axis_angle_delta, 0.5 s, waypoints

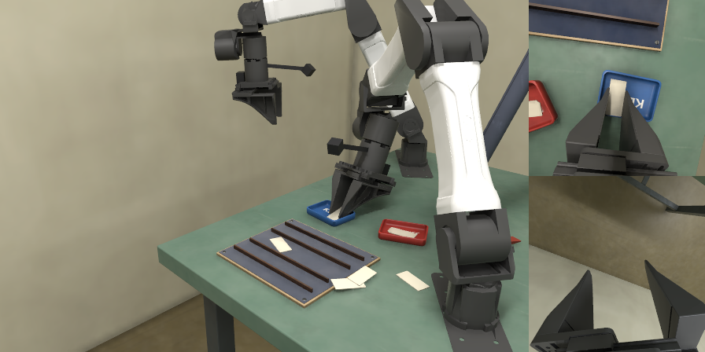R 399 -296 915, -4 0 -100, 3 100 0, 75. L 239 32 818, 28 30 -91, 73 -69 0, 21. Camera 237 858 1212, 16 -92 -37, -99 -16 -2

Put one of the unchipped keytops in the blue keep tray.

left position: 0.3 0.2 0.1; rotation: 0.70 -0.71 0.05 5.0; gripper: 1.8
